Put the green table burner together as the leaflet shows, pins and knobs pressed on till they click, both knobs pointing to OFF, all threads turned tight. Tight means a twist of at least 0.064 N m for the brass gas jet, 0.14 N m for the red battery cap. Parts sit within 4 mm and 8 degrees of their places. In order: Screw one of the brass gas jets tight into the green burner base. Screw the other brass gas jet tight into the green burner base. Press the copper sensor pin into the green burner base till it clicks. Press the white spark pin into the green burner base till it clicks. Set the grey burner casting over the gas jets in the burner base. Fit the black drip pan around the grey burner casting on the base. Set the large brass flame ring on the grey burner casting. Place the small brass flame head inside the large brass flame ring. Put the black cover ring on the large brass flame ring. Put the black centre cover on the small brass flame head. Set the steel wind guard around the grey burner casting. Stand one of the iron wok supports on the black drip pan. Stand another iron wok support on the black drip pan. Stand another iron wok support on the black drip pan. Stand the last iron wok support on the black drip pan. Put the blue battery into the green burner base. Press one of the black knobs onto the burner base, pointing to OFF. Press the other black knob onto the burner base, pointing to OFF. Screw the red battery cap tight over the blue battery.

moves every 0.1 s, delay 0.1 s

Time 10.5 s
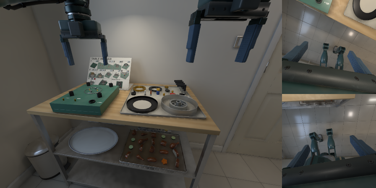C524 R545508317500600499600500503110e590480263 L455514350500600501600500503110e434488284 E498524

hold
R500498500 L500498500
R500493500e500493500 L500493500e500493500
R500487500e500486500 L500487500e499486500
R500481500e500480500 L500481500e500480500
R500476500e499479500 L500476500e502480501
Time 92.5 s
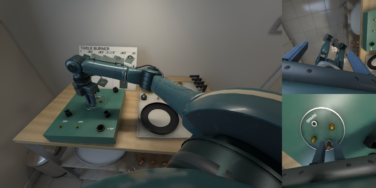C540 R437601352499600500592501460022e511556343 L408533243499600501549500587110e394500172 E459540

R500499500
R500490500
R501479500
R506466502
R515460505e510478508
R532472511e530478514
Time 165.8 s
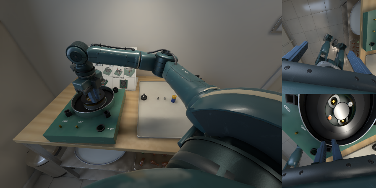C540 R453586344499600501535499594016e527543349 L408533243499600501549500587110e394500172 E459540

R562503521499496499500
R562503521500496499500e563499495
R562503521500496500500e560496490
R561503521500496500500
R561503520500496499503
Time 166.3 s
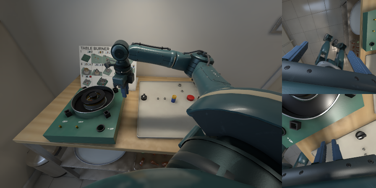C540 R486587355500600501528499596016e560544348 L408533243499600501549500587110e394500172 E459540

R561503521500496499500
R561503521500496500500
R561502521500496500500
R561502520500496499500
R561502521500496499500
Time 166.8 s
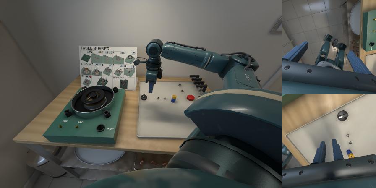C540 R518589366499600501520500598019e587542336 L408533243499600501549500587110e394500172 E459540

R561503521500496500500
R562503521500496500500
R562503521500496500500
R561502521500496499500
R561502520500496499503e513499484
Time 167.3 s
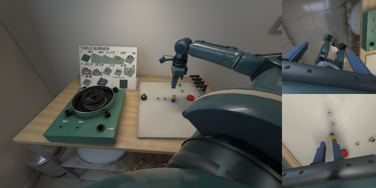C540 R551590377499600500513500599019e602538321 L408533243499600501549500587110e394500172 E459540

R561503520501496500500
R561503521501495500500
R561503521500495499500
R558502521500496499500
R555502520500496499500
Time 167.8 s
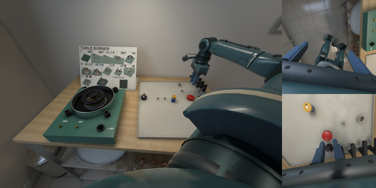C540 R584591388499600500505500600022e606537316 L408533243499600501549500587110e394500172 E459540

R544505516501497500500
R528510510501498500500
R513510506
R504506503
hold
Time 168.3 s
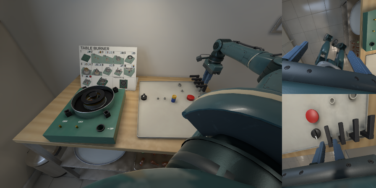C540 R604594394499600500501500600022e603538319 L408533243499600501549500587110e394500172 E459540

hold
hold
R499506499
R498513498
R498517498
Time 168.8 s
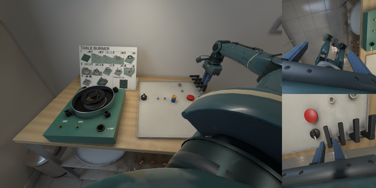C540 R604596394500600500501500600022e603538319 L408533243499600501549500587110e394500172 E459540

R499517499500501499500
R500515500
R500513500500500500500
R500508500
hold
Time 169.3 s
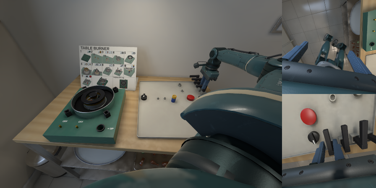C540 R604604394500600500502500600022e603538320 L408533243499600501549500587110e394500172 E459540

hold
R500499500500500500478
hold
hold
R500500500
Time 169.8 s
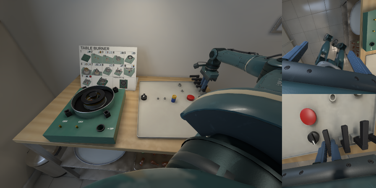C540 R604604394500600500501500600012e603538320 L408533243499600501549500587110e394500172 E459540

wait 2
R500489500
R500476500
R498462499500501500500
R494454498500502500500
R478457494500508500500
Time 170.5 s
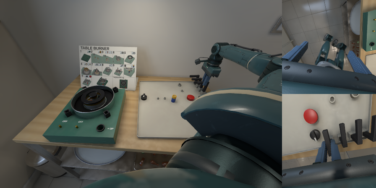C540 R603596394500600500502500600011e604537319 L408533243499600501549500587110e394499172 E459540

R461467489500514500500
R446480485499519500500e503503497
R439491482499522501500
R436496482499523501500
R436498481499524500500
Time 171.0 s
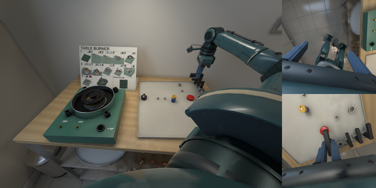C540 R582581388500600500528499596011e605537317 L408533243499600501549500587110e394500172 E459540

R434497481499524500500
R434497481499524501500
R435497481499523501500
R435497481500523501500
R435496481500524501500
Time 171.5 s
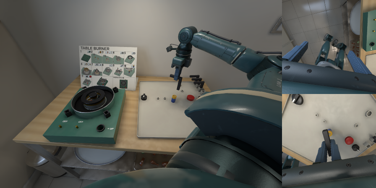C540 R548579378501600500566500575011e599539325 L408533243499600501549500587110e394500172 E459540

R435496481499524501500
R436496482499524500500
R436496482500524500500e459502528
R436496482500524501500e455498526
R437496481500524501500
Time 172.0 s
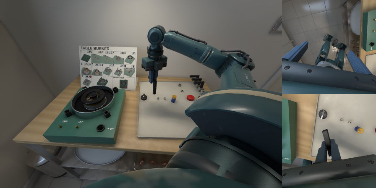C540 R514578368501600500591500540011e580542340 L408533243499600501549500587110e394500172 E459540

R437496481500524500500
R436495482500524500500
R436496482500523501500e443495512
R436496482500523501500e444488507 Le500499500
R437496482500524501500e441488502
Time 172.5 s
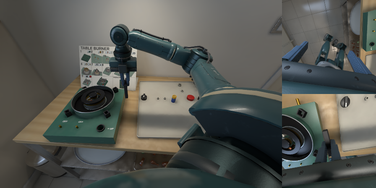C540 R480576359500600500600500499011e551541350 L408533243499600501549500587110e394500172 E459540

R437496481500524501500e440491497
R436496481500524501500
R436495482500524501500
R437496482500524500500
R438497482500523500500
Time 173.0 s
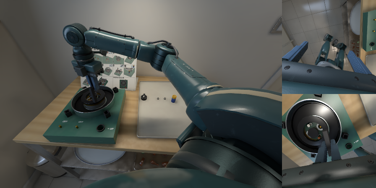C540 R446574349500600500590500456011e519536347 L408533243499600501549500587110e394499172 E459540

R441502484500522501500
R448508486500519501500
R467516492500512501500
R486520497500505501500e488506492
R497515502500502501500
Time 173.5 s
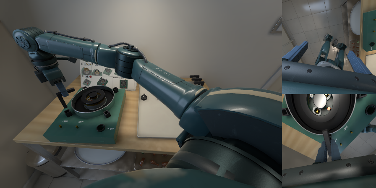C540 R419576341500600500570499429011e491535332 L408533243499600501549500587110e394500172 E459540

hold
hold
R501499500
hold
R500500500
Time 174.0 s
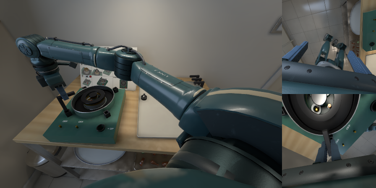C540 R417580341500600500568500427011e491536332 L408533243499600501549500587110e394499172 E459540

R500505499502500498500
R499510499503500496500
R499514499
R500515499
R501515500
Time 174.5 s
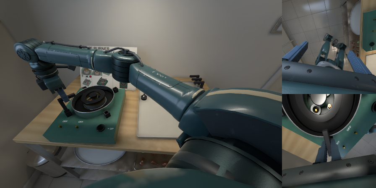C540 R417584341503600503568500427011e489537330 L408533243499600501549500587110e394499172 E459540

R500512500
R500507500
hold
hold
R500501500500500500510
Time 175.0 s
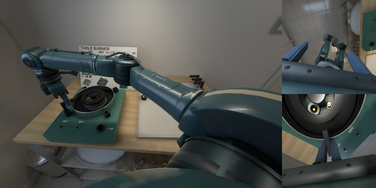C540 R417589341503600503568500427011e490540331 L408533243499600501549500587110e394499172 E459540

R500501500500500500508
hold
hold
R500494500
R500484500
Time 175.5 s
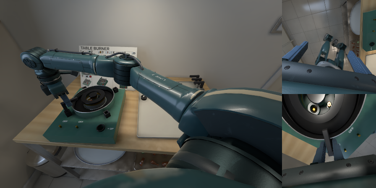C540 R417590341503600503568500427019e490540331 L408533243499600501549500587110e394499172 E459540

R507473501500497500500
R520466504500493500500
R536471508500489500500e534486525
R550487511500484500500
R560500513500480500500
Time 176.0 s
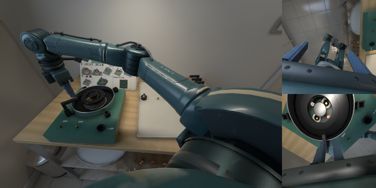C540 R428576343502600503577500436019e497534337 L408533243499600501549500587110e394499172 E459540

R564506514500478500500
R564507514499478499500
R563507513499479499500e564506514
R563507513499479499500e564503508
R564507513499478500500
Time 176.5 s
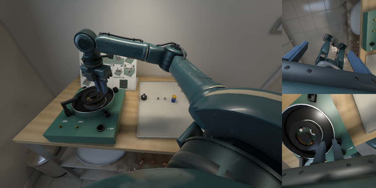C540 R461578350501600504595501470019e530538350 L408533243499600501549500587110e394499172 E459540

R564506513499478500500
R564506513500479499500
R563507513500479499500
R563507513499479499500e560499481
R563506513499479499503
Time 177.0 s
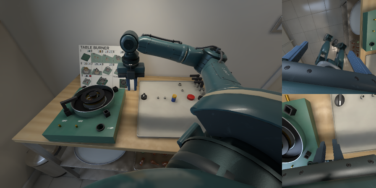C540 R491580356499600503600501505019e564540347 L408532243499600501549500587110e394499172 E459540

R563507513500478499500
R563507513500478499500
R563506513500479499500
R563506513500479500500
R563506514500478500500
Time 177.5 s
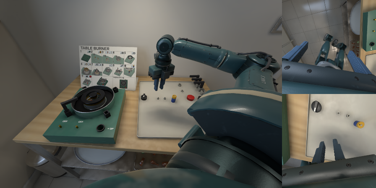C540 R528585363499600502589500546022e593540331 L408533243499600501549500587110e394500172 E459540

R563505514500478499500
R562506513500479499500
R562506513500479499500e519499472
R563506513500478499500
R563506513500478499500
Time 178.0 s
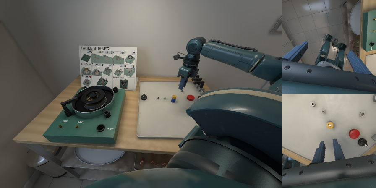C540 R562587370498600501565501576022e608537313 L408533243499600501549500587110e394499172 E459540

R563506513500478499500
R559505513500479499500
R553505511500481499500
R545505509501484499500
R537504508501488499500
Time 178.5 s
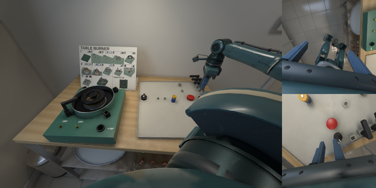C540 R593590377499600499533501594022e612536305 L408533243499600501549500587110e394499172 E459540

R524502506500492499500
R510501503500496499500
hold
hold
hold
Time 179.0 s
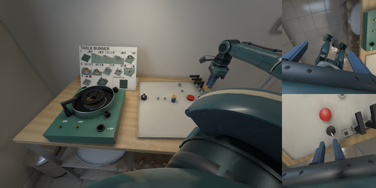C540 R601591378500600500524500597022e612536304 L408533243499600501549500587110e394499172 E459540

B497498504
B491494515
B481487531
B472480547
B464474559
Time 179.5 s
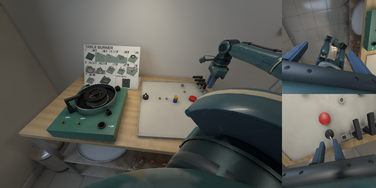C540 R601591378500600500524500597022e613536304 L408533243499600501549500587110e394499172 E459540

B460470567
B458468570
B459468570
B462471564
B468476555
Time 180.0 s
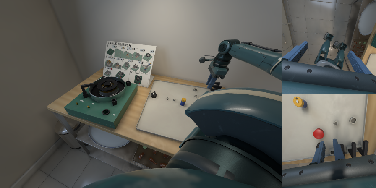C540 R601591379500600500524500597022e611536303 L408533243499600501549500587110e390500176 E459540

B475482542
B485489527
B494496511
hold
hold
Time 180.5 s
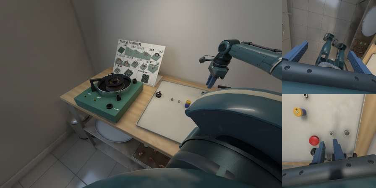C540 R601591378500600500524500597022e612536305 L408533243499600501549500587110e394499172 E459540

hold
hold
hold
hold
R510500500500502500500
R523501501500504500500
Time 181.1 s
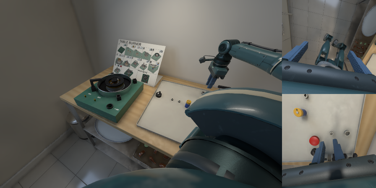C540 R601591378500600500524500597022e612536304 L408533243499600501549500587110e394499172 E459540

R539501501500507500500
R550501502500509500500
R556501502500510500500
R553503502500510500500
R539507502500507499500
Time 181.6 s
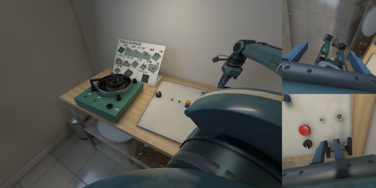C540 R619591379500600500535500594022e612536305 L408533243499600501549500587110e394499172 E459540

R522511501500504499500
R508508501
R502503501
hold
hold
